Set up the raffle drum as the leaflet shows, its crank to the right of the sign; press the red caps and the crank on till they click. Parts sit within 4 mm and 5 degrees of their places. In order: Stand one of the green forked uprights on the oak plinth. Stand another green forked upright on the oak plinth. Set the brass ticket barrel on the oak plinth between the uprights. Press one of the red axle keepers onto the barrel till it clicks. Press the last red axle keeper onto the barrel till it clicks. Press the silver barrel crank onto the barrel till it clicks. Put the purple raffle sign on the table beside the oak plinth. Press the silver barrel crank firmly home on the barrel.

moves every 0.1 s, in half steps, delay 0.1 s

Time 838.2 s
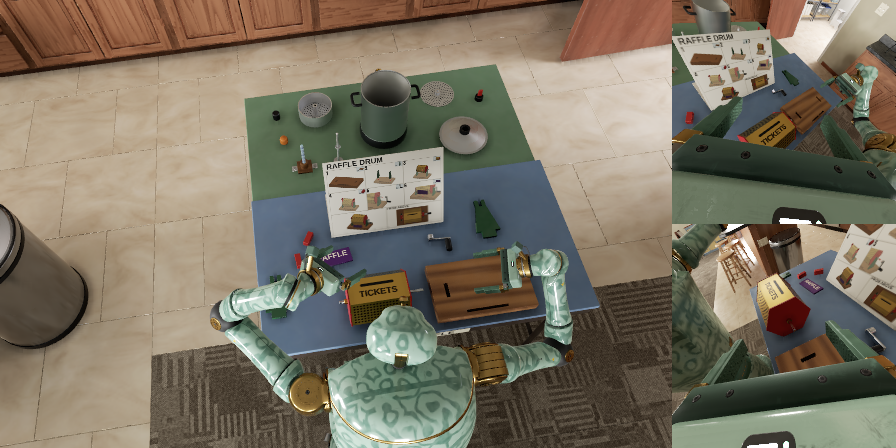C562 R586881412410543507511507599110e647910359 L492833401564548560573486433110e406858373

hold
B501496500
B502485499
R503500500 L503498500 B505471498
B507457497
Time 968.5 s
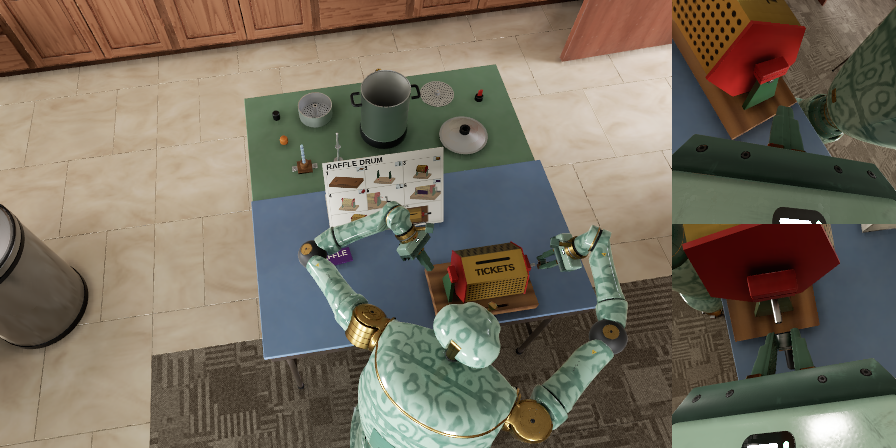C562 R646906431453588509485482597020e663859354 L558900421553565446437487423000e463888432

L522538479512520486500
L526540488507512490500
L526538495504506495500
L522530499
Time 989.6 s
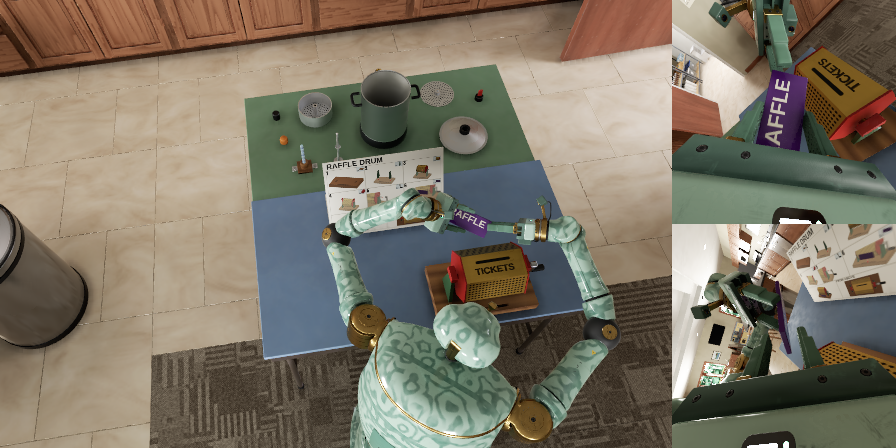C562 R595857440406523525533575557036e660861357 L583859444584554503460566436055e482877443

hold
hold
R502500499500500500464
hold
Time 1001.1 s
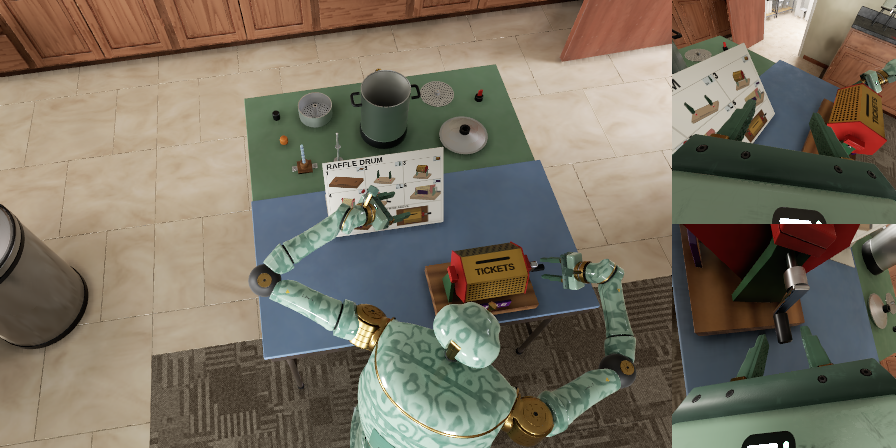C562 R650919433440568542489440580046e674882338 L534863463579542545549501413076e433849395

R482520513
R490510507
R496502501499500498500
hold
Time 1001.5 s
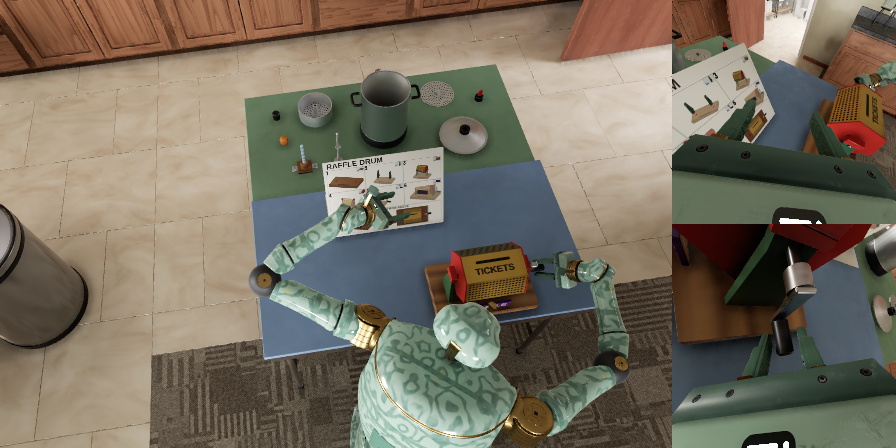C562 R648922435440568542488441580036e672884340 L534862463579542545549501413076e433849395

R500498500500500500464
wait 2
R500498497
hold
R501498494494500499500
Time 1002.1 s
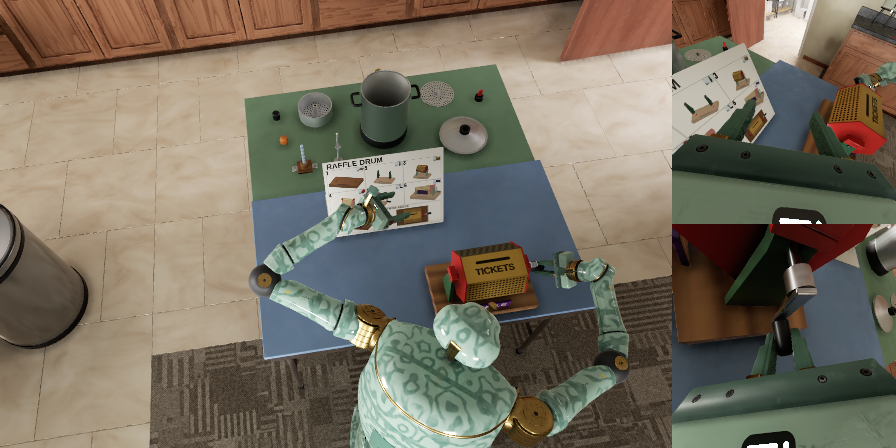C562 R648922435440568542488441580021e672884340 L534863463579542545549501413076e433849395

R501498492489500498500
R502500489483500497500
R502500489483500497500
R500498490486500498500
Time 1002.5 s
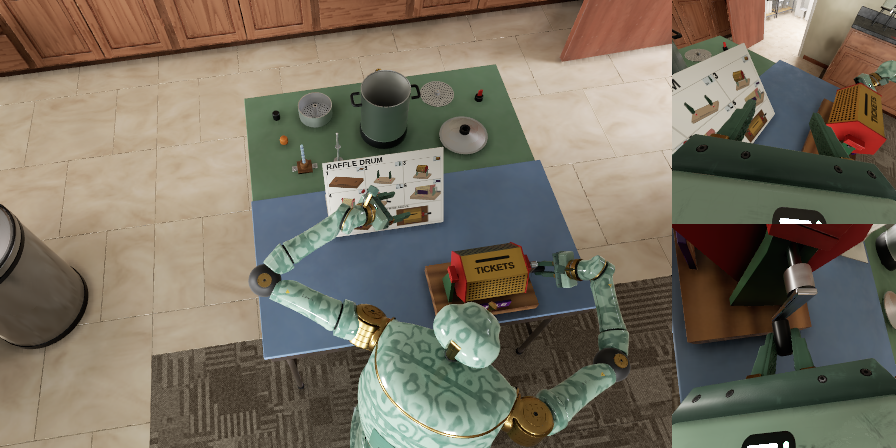C562 R648923433441573534487450586021e672881343 L534862463579542545549501413076e433849395

R501498492489500498500
hold
hold
R500498500500500500500
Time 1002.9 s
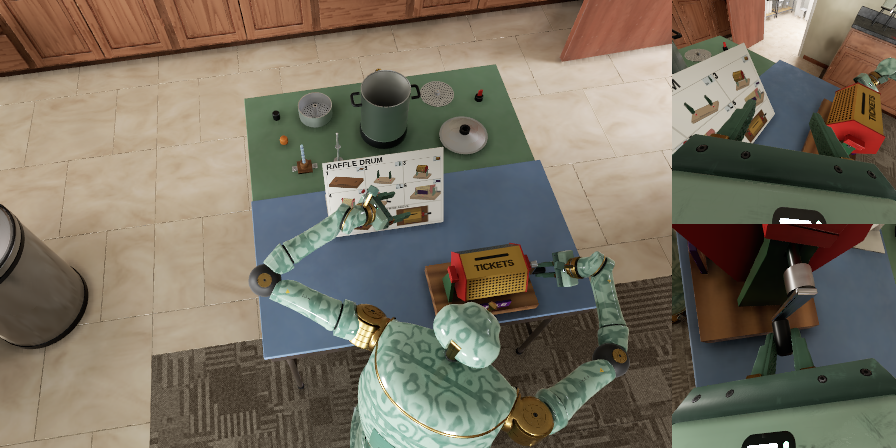C562 R648923432441575530487455588021e671880344 L534862463579542545549501413076e433849395

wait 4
R498498497
R498498497497500500527
hold
R499498498
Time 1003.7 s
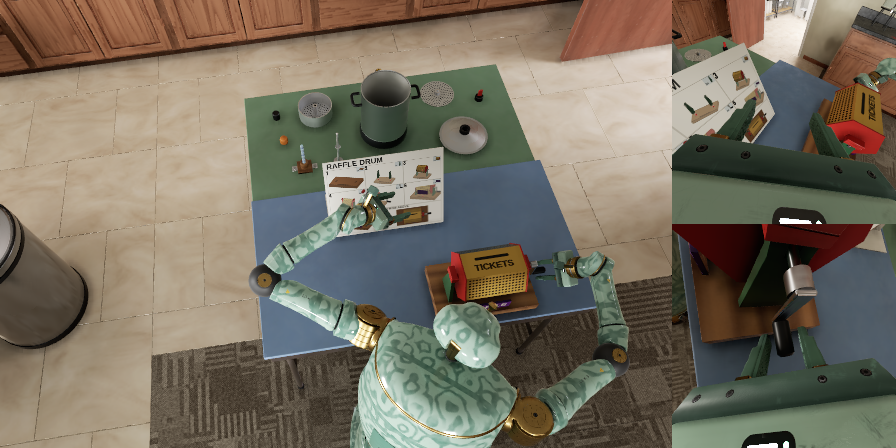C562 R648922432442576529487456589048e671879344 L534862463579542545549501413076e433849395

hold
hold
hold
R511482492
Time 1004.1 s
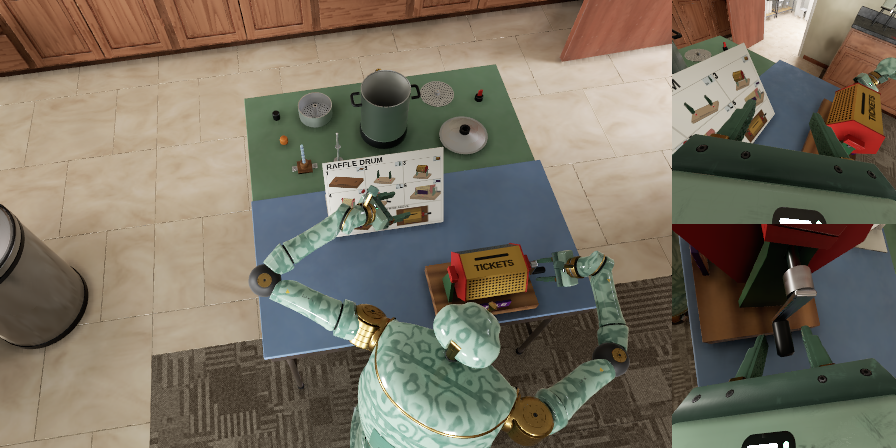C562 R648922432441576529487456589048e671879344 L534863463579542545549501413076e433849395

R527464485
R537446475
R541436468500500500522
R539428459
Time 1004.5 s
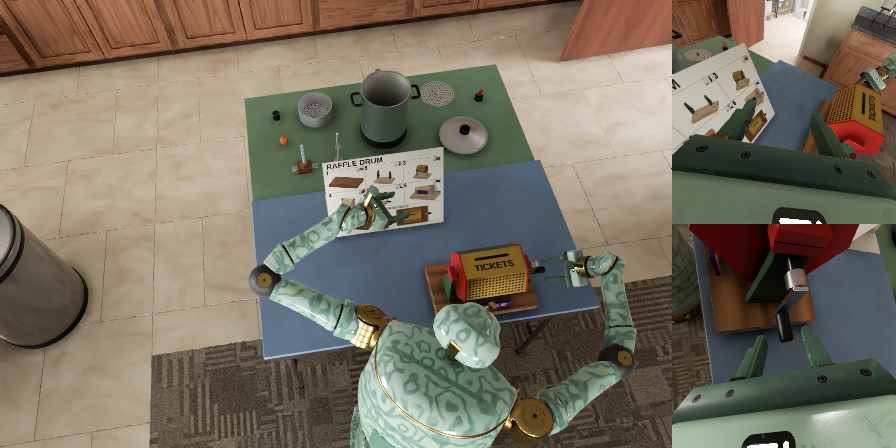C562 R656911426442576529487456589069e674874340 L534862463579542545549501413076e433849395

R537426453
R530434450e520462456
R523444451e517466455
R517452455
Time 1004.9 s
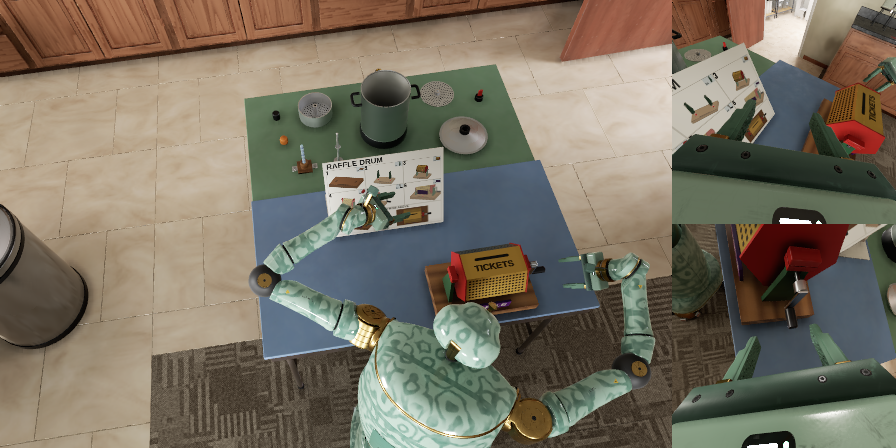C562 R662897416442576529487456589070e678866331 L534862463579542545549501413076e433849395

R513458460
R511468467
R508476474
R505486486
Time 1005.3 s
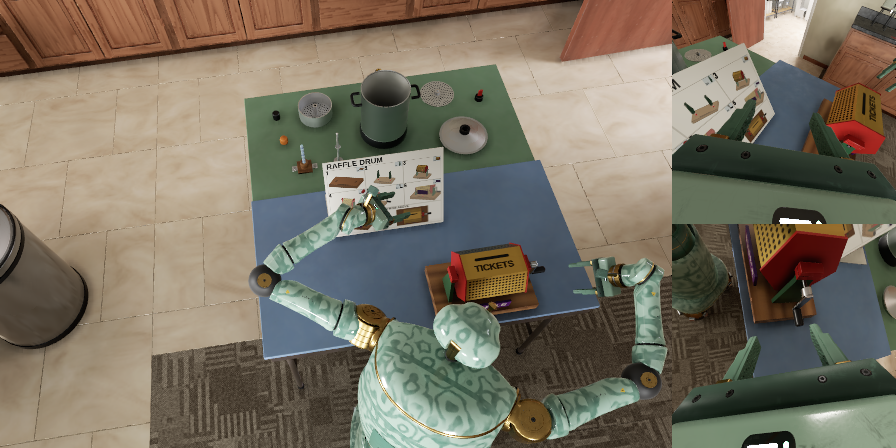C562 R664892410442576529487456589070e680863325 L534862463579542545549501413076e433849395

R501494494
hold
hold
hold
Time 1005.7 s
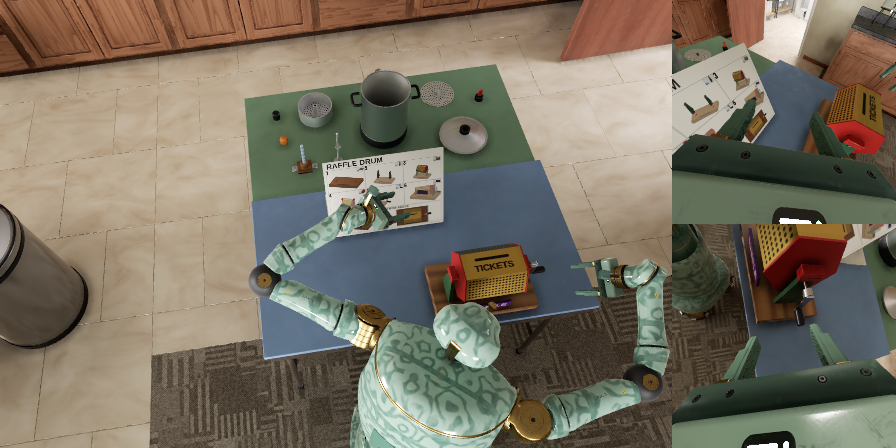C562 R665891410442576529487456589070e680863325 L534863463579542545549501413076e433849395

hold
hold
hold
hold
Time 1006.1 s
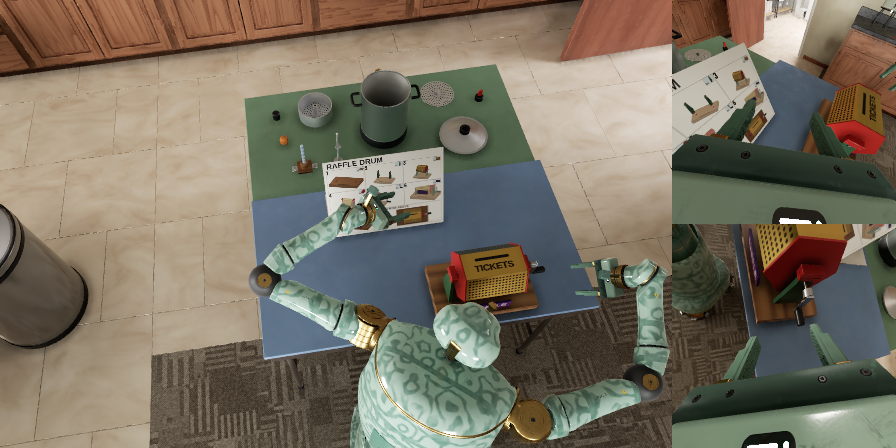C562 R665891410442576529487456589070e680863325 L534862463579542545549501413076e433849395

done
